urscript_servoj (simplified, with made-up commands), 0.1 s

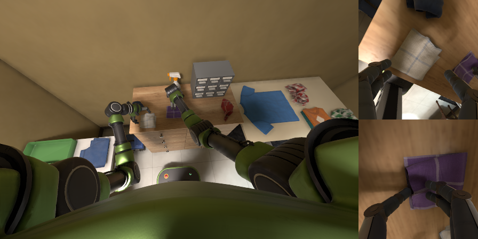R joints -23 32 56 -15 -59 -150, 646 0 189, -14 1 -99, -99 4 14, 25, tips 0 -22 145, 12 21 147, -12 21 146. L joints 15 3 103 49 -87 113, 529 226 255, 11 -18 -98, 52 -82 22, 98, tips 0 58 145, 12 -57 146, -12 -57 147. Torso joints 728. Base. Camera 98 -4 1015, 45 -4 -89, -8 -100 0
right: servoj([-0.3988, 0.5529, 0.9823, -0.2645, -1.0357, -2.6208])
right: rq_move(203)
right: set_thumb([0.000, -0.022, 0.145])
right: set_index([0.012, 0.021, 0.147])
right: set_middle([-0.012, 0.021, 0.146])
left: servoj([0.2629, 0.0548, 1.8035, 0.8617, -1.5163, 1.9801])
left: rq_move(58)
left: set_thumb([0.000, 0.058, 0.145])
left: set_index([0.012, -0.057, 0.146])
left: set_middle([-0.012, -0.057, 0.147])
set_torso([0.728])
set_base([0.000, 0.000, 0.0000])

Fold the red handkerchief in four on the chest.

right: servoj([-0.4157, 0.4845, 1.0774, -0.3654, -0.9320, -2.5570])
right: rq_move(204)
right: set_thumb([0.000, -0.022, 0.146])
right: set_index([0.012, 0.020, 0.147])
right: set_middle([-0.012, 0.020, 0.146])
left: set_thumb([0.000, 0.058, 0.146])
left: set_index([0.012, -0.057, 0.147])
set_base([0.000, 0.000, -0.0001])
